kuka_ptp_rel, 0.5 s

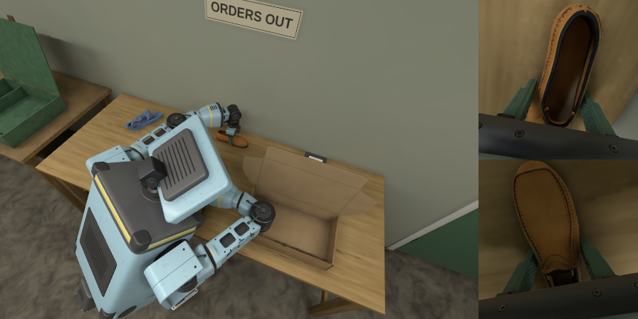R joints 121 7 -92 125 87 -90 85, 295 23 27, 0 0 -100, 55 -84 1, 60. L joints 123 21 -97 40 95 -86 143, 699 270 23, -1 0 -100, 83 55 -1, 61. Torso joints 320. Base. Camera 76 -455 1071, 42 44 -79, 77 -63 6

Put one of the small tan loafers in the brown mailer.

R: PTP_REL {A1 1.35, A2 -0.03, A3 2.12, A4 0.15, A5 2.38, A6 -1.12, A7 0.15}
R: GRIP(53.8)
L: PTP_REL {A1 1.59, A2 0.29, A3 0.73, A4 0.60, A5 -0.12, A6 -1.90, A7 0.37}
L: GRIP(53.6)
